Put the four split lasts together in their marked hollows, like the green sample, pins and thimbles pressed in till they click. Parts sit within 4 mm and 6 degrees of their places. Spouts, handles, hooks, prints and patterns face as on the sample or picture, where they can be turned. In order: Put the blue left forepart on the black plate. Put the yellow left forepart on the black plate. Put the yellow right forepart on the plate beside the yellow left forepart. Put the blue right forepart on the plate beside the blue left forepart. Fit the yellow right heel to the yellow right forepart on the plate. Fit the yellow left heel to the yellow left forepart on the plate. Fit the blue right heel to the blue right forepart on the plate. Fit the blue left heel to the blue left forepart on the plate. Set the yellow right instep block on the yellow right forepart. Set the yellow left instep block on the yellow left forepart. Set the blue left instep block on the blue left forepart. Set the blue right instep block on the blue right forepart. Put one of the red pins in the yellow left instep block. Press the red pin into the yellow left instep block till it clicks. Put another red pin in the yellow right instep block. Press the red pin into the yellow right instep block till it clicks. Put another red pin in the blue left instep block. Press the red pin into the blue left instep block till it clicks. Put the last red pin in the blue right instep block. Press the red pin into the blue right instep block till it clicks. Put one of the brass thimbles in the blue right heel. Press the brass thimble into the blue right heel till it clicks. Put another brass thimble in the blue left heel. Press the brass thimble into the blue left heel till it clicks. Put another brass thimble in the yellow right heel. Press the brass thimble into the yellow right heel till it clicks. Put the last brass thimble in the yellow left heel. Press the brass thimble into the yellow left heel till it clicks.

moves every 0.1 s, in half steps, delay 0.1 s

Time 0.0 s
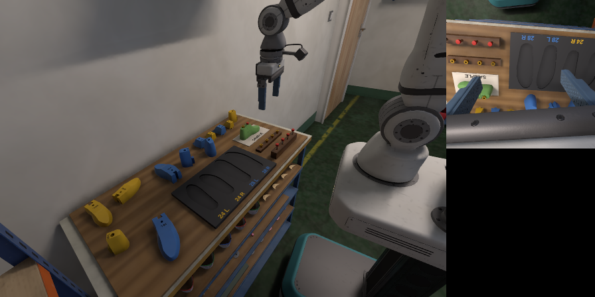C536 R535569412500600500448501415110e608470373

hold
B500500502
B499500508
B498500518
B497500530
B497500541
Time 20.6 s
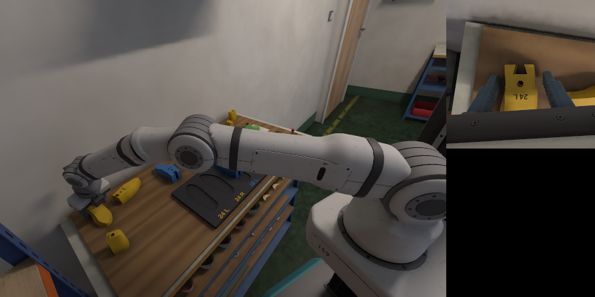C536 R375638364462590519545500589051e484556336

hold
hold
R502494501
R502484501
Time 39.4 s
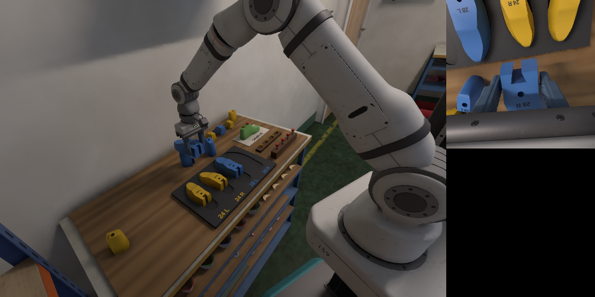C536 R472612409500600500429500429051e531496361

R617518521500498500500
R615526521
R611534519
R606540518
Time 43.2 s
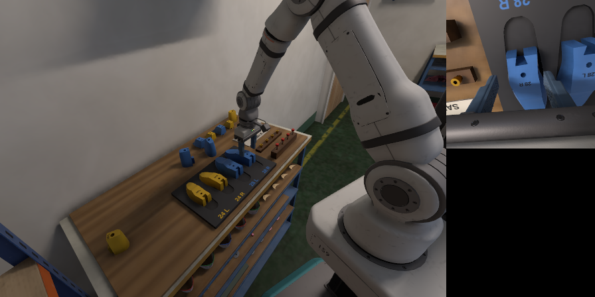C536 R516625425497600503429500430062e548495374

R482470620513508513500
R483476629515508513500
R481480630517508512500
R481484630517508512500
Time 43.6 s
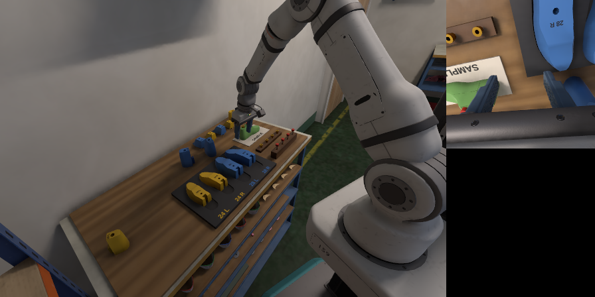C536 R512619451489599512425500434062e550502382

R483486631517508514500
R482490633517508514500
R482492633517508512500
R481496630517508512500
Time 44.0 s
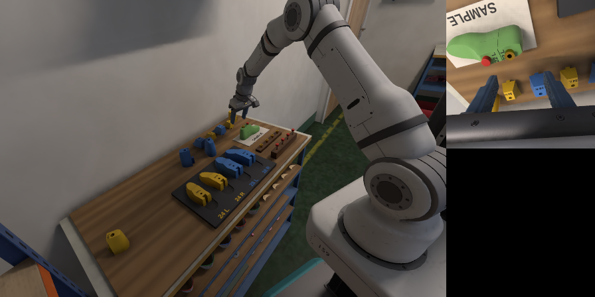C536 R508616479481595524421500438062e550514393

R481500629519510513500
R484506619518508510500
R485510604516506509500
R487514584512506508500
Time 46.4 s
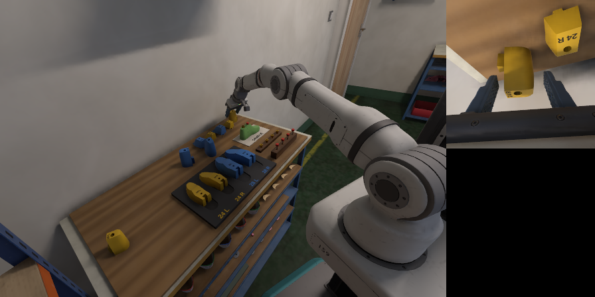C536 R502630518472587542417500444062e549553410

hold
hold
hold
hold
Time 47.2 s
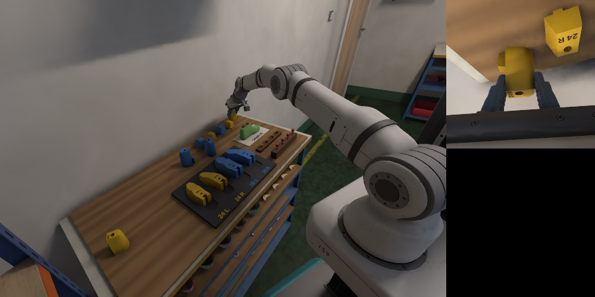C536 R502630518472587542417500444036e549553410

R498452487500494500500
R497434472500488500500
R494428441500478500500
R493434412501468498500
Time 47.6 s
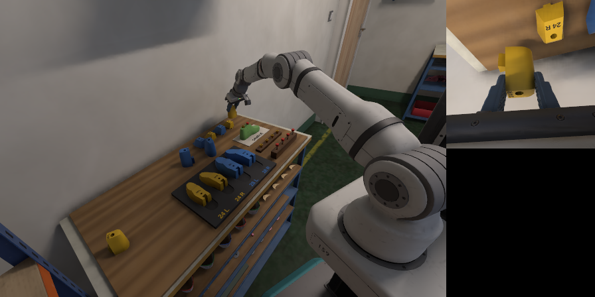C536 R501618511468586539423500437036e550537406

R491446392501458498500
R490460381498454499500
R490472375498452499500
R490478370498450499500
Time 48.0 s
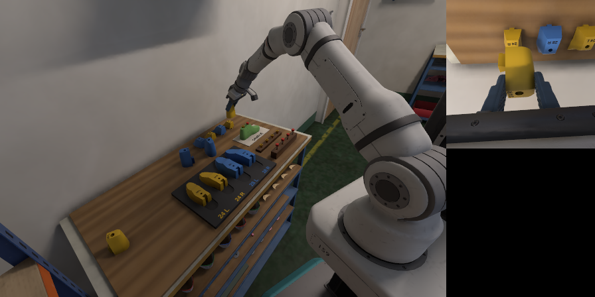C536 R499608486458586528447501415036e553514394

R490484370498450499500
R491490371498450499500
R491496371498450499500
R490498369498450499500
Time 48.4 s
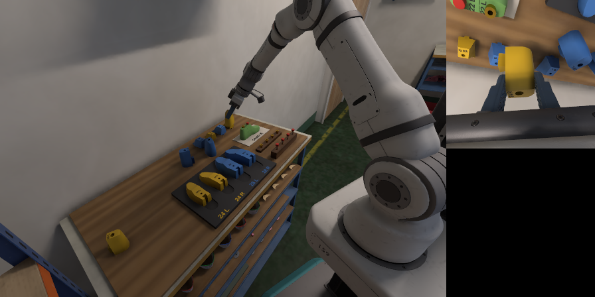C536 R498606459451587511480501402036e555501383

R490500369498448499500
R492502369498448499500
R494506370497450501500
R494508370497450501500
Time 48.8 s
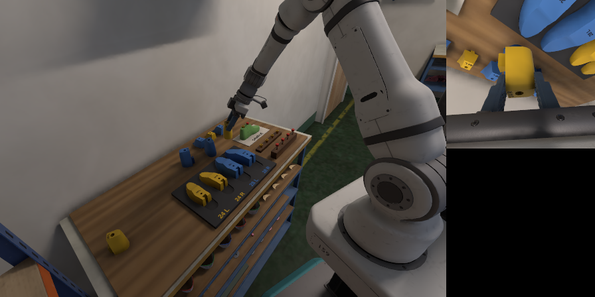C536 R496607431451587492517501401036e554493374

R494512370498450499500
R493514372500450500500
R495516374500450500500
R497520381498454499500
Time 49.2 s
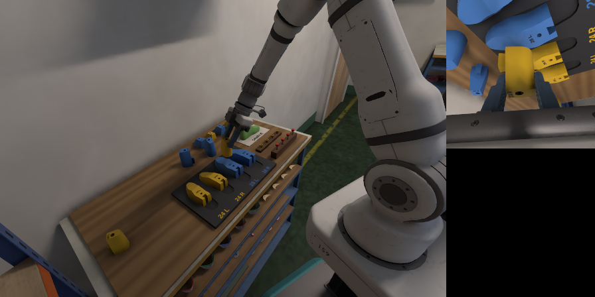C536 R496609403457587475551501414036e552489366

R498522396498460499500
R499522413498466499500
R499522432500472500500
R500522449500480500500
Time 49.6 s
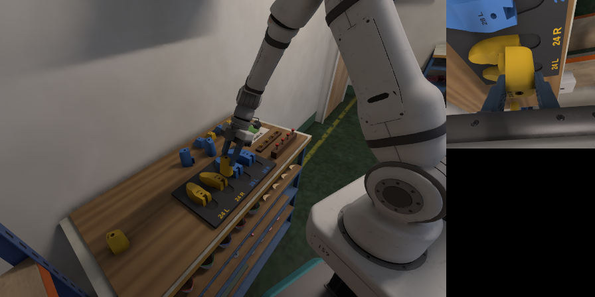C536 R495614384465587465572501430036e548488362

R500520468500488500500
R501516485498494499500
R500508494
hold
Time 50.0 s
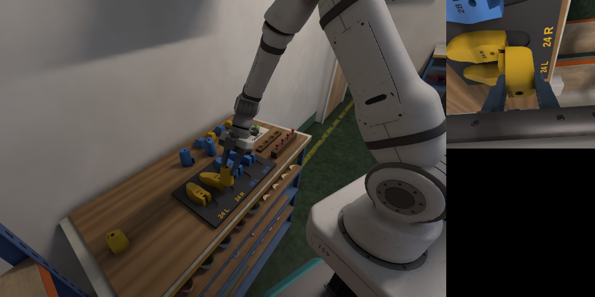C536 R495618379467586462576500435036e545489363

R500498500
hold
hold
hold
R500502500500498500500
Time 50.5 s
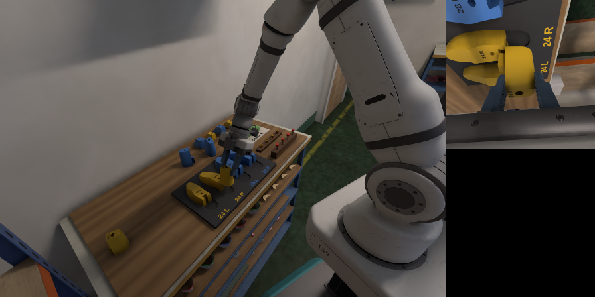C536 R495618379467587462576500435036e545489363

R499506502497496501500
R499508502497496501500
R500508500
R498508499
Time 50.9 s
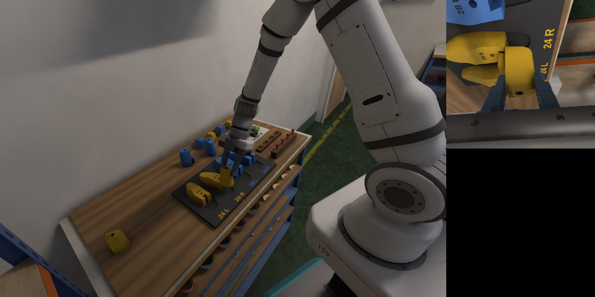C536 R495619380468586460577500436036e544491365

R497506501
R497504503
R499504502
R499506502
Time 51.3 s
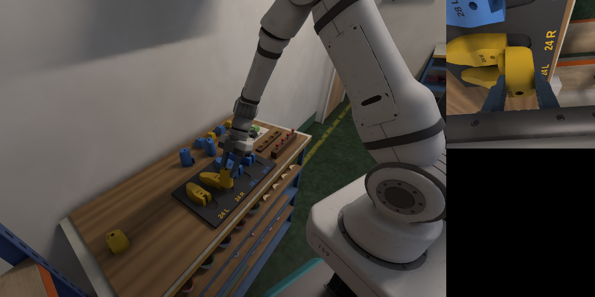C536 R495620380468586460577500436036e544491365

R500510500
R500514500
R500514500
R499514502
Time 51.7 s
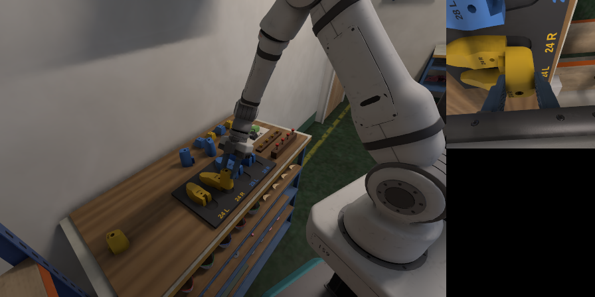C536 R495622380467586460577500436036e543492367

R499514502
R499514502
R500512500
R500512500
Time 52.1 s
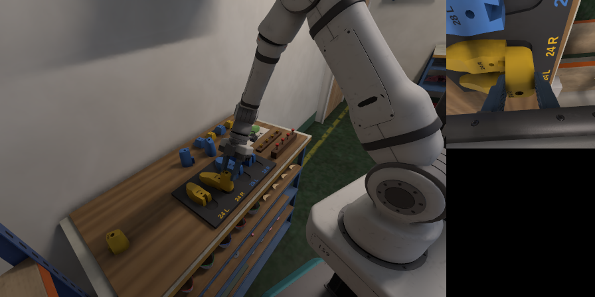C536 R495625380467586460577500437036e542494368

R500514500
R499514502
R499514502
R500514500
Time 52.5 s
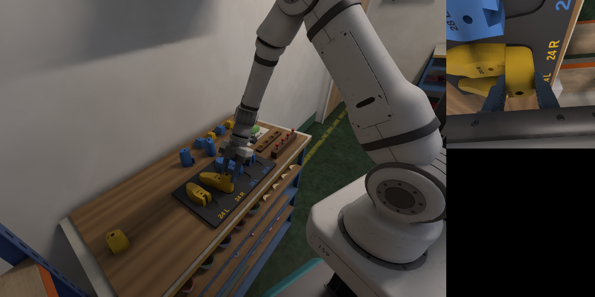C536 R495627380467586460577500436036e541495369

R500514500
R500510500
R500506500
hold
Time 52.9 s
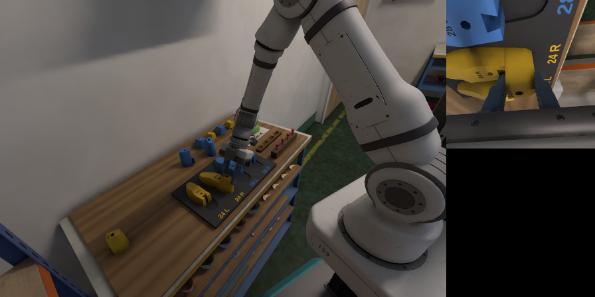C536 R495628380467586460577500436036e540496370

hold
R500502500501500498523
hold
hold
R500498500
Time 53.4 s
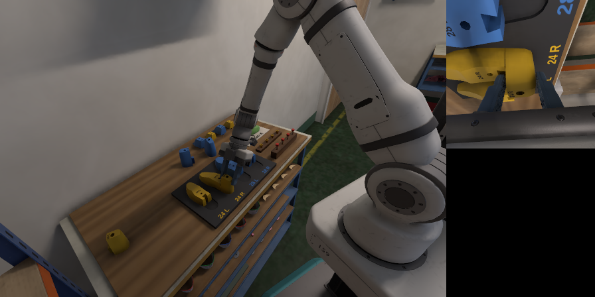C536 R495629380468586460577500436051e540496370

R500490500
R500478500
R496464499500498500500
R489452494500496500500
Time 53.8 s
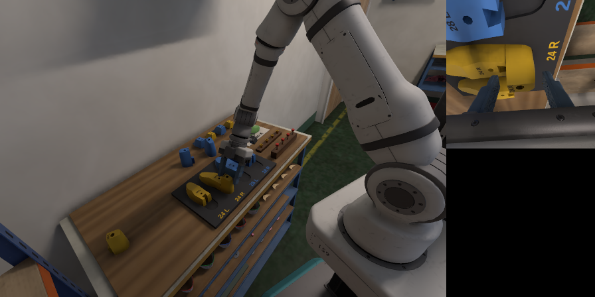C536 R495624380468586460577500437059e542494367

R471454480503488497500
R448462466508480494500
R425472452513472494500
R410480446515466492500
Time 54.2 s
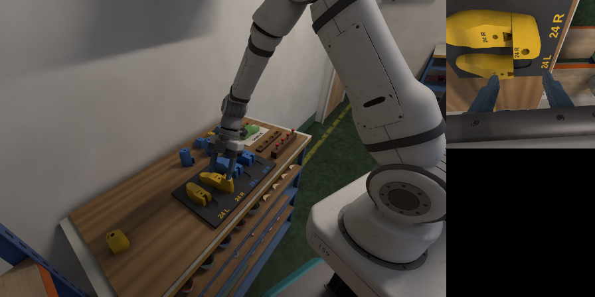C536 R485616373477589462585500448059e538490358

R405486442515464492500
R404490439517462493500
R402492439516462495500
R402494441518462497500
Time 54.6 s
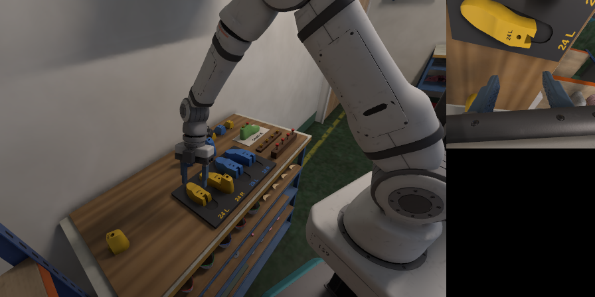C536 R464613360492595469597500474059e526492347

R401500443518462497500
R402502441517462499500
R400504440519464500500
R399506442518464502500
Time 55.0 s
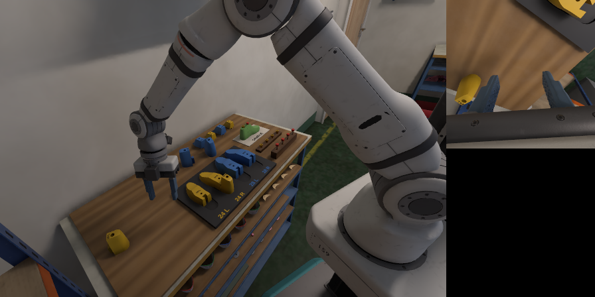C536 R443614347501598482600500502059e513500337

R403510443518464504500
R408514447515464505500
R418516454513468504500
R431518461511474504500
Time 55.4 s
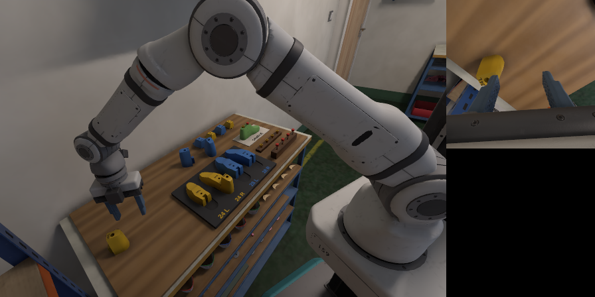C536 R423616336502600494596500527059e501511328

R447520470509480505500
R461522477507486504500
R477520488505492504500
R487516494
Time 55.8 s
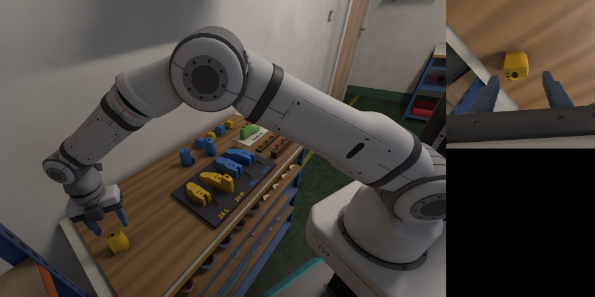C536 R414621331500600500592500538059e496519324

R496508499
hold
hold
hold
hold
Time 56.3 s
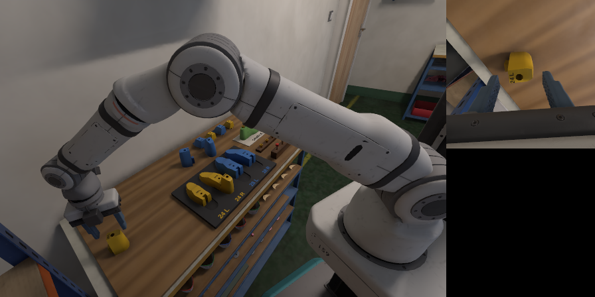C536 R413622331499600500592501538059e495520324

R502510501500498500500
R502522501
R502534501
R500540500
R500534500
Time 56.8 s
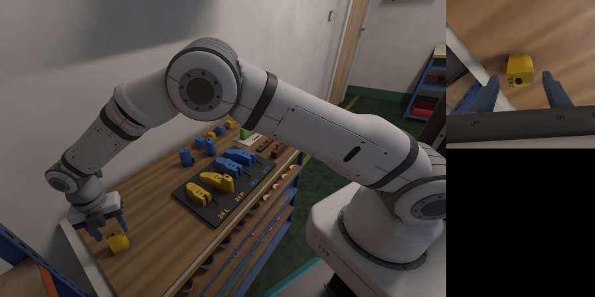C536 R414627331499600500592501539059e493523324

R500522500
hold
hold
hold
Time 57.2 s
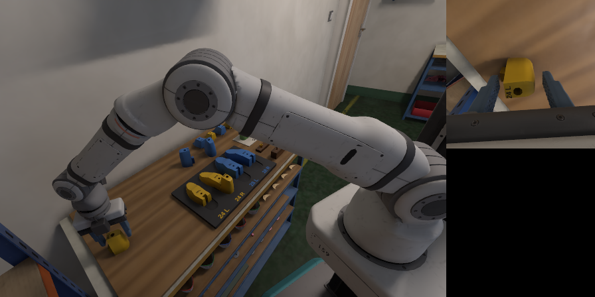C536 R414631331499600500592501539059e492524324

R500500500
R500500500500500500464
hold
hold
hold
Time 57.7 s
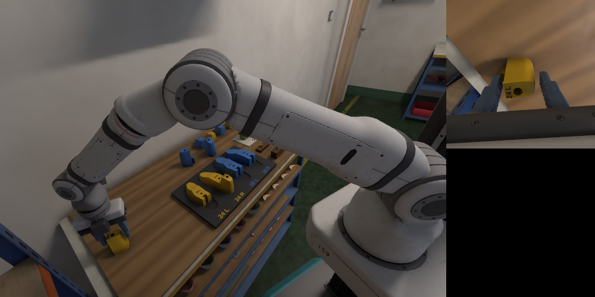C536 R414631331499600500592501539042e492524324

hold
hold
R500498500
R500488500
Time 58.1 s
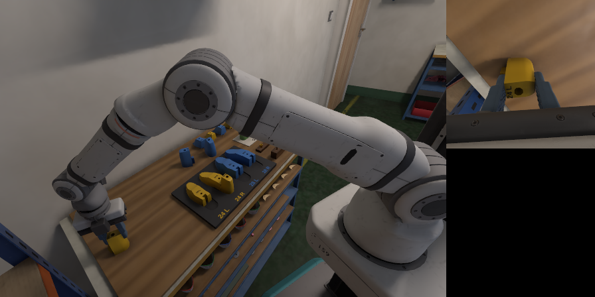C536 R413631331499600500592501539036e492524324

R504474501500502500500
R524460510500510500500
R548454522500522500500
R574452537500534500500
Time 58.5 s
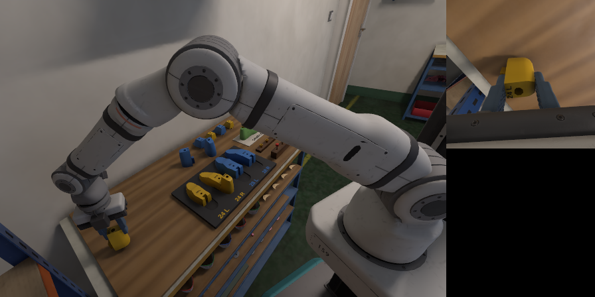C536 R418624333499600500595501532036e497517325

R595458545500544500500
R608466550500550500500
R614470552499554497500
R615476554499554497500
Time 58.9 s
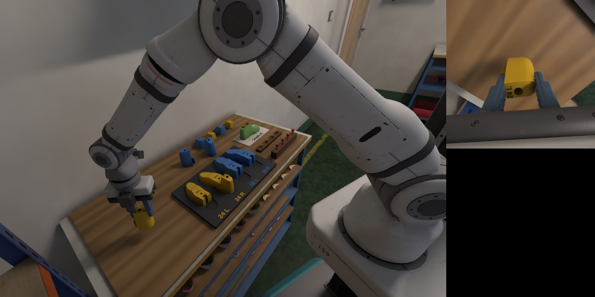C536 R440617343499600500600501496036e511500330

R615482554501554498500
R615488554501554498500
R609492552500552500500
R598498547500546500500
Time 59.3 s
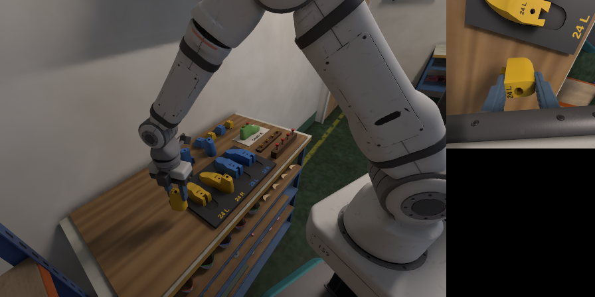C536 R464614355499600500591501458036e526489335

R584504538501538498500
R564512529501530498500
R547518524501522498500
R529518516500514500500
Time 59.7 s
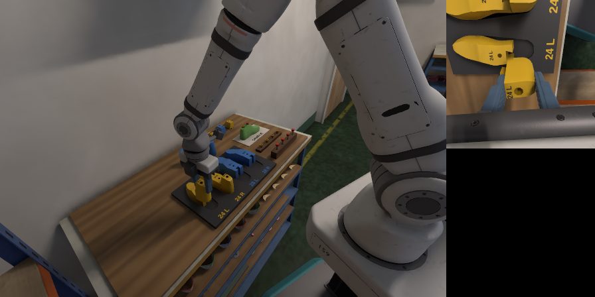C536 R479616362499600501578501438036e532486338

R515516507
R506510502502502501500
hold
hold
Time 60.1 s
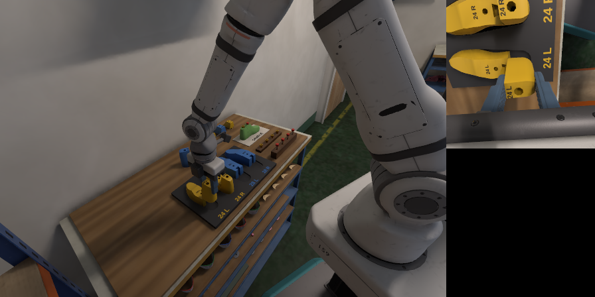C536 R481619363499600501576502435036e532486339

hold
R499502502498500499500
R497506501497500497500
R497510501
